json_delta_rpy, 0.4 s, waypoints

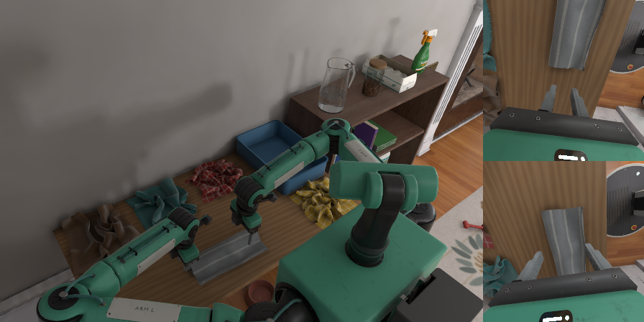R 474 -26 100, 9 -1 -100, -99 7 -9, 86. L 487 200 103, 9 -1 -100, -99 7 -9, 30. Base. Camera -157 535 1158, 57 -49 -66, -62 -78 4

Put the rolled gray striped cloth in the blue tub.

{"right": {"position": {"x": 16.5, "y": 35.0, "z": 8.5}, "rotation": {"roll": 0.2, "pitch": 4.7, "yaw": 0.0}, "grip": 0.82}, "left": {"position": {"x": 30.7, "y": 19.4, "z": 26.7}, "rotation": {"roll": 0.7, "pitch": 5.0, "yaw": 0.0}}, "base": {"forward": -0.1, "left": -0.4, "turn_left": 0.0}}
